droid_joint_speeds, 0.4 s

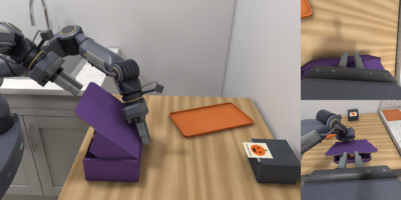R joints -5 30 64 119 96 -87 110, 405 -25 245, 75 -16 -65, -20 -98 0, 23. L joints 7 69 57 72 112 -57 40, 602 -69 72, 23 -40 -89, -29 -90 32, 20. Torso joints 530. Base. Camera 504 -752 596, 14 86 -48, 99 -16 0

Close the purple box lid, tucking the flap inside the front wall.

[-0.02, 0.11, -0.09, 0.09, -0.13, 0.03, 0.15, 0.79, 0.00, 0.00, 0.00, 0.00, 0.00, 0.00, 0.00, 0.82, 0.000, 0.000, 0.000, 0.000]
